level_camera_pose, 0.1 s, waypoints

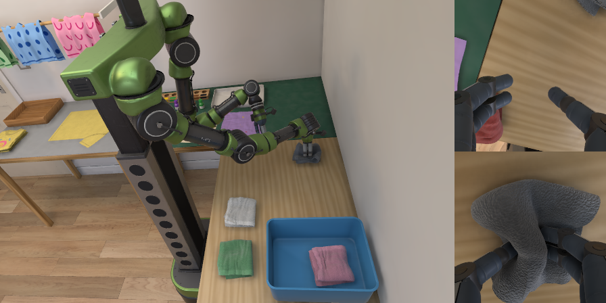R 214 1035 1084, 0 100 -1, -10 -1 -100, 21, tips 0 -18 143, 12 20 145, -12 20 145. L 12 952 1144, 2 100 -7, 24 -7 -97, 42, tips 0 30 145, 12 -29 147, -12 -29 147. Base. Camera 1062, -11 66 74, 99 17 0
R553759521500600499490499400021t500500500i500500500m500500500 L503738536502600493524493403042t500500500i500500500m500500500 B500500500

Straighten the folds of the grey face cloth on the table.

R553759521500600500489500401002t500506500i500494499m500494499 L503738536502600493524492403042t500501500i500499500 B499500500
